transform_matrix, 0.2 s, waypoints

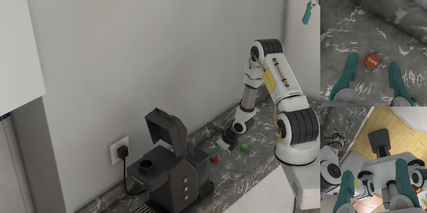R 339 44 607, 0 0 -100, 0 -100 0, 72. L 409 367 58, 33 46 -82, 81 -59 0, 52. Camera -1199 661 1353, 83 -5 -55, -9 -99 -6
right matrix: 1.000 -0.001 -0.001 0.339 -0.001 -1.000 -0.001 0.044 -0.001 0.001 -1.000 0.607; gripper: 0.072
left matrix: 0.484 0.808 0.335 0.409 0.665 -0.589 0.460 0.367 0.569 0.000 -0.823 0.058; gripper: 0.052

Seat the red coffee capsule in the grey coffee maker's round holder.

right matrix: 1.000 -0.001 0.000 0.339 -0.001 -1.000 0.000 0.045 0.000 0.000 -1.000 0.607
left matrix: 0.484 0.808 0.337 0.416 0.665 -0.590 0.459 0.373 0.570 0.002 -0.822 0.039
